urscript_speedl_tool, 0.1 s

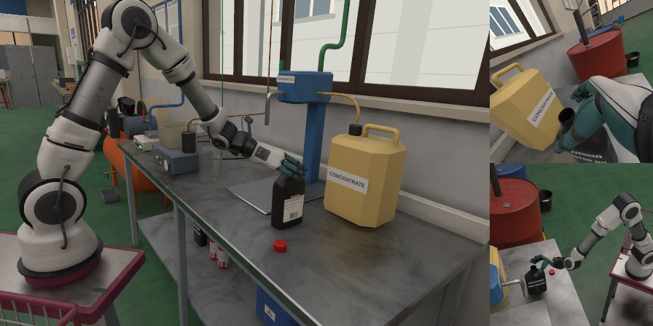R 155 295 895, 69 53 49, 58 0 -82, 90, tips 15 -5 124, 21 98 125, 4 101 125, -12 99 122. Camera 508, 1 31 95, 100 -3 0

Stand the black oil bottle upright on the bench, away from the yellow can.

speedl(in_tool([-0.129, -0.004, 0.093, -0.03, -0.13, -0.05]), a=5)
rq_move(49)
set_thumb([0.000, -0.095, -0.017])
set_index([0.000, 0.026, -0.010])
set_middle([0.000, -0.016, 0.000])
set_ring([0.000, 0.000, 0.000])
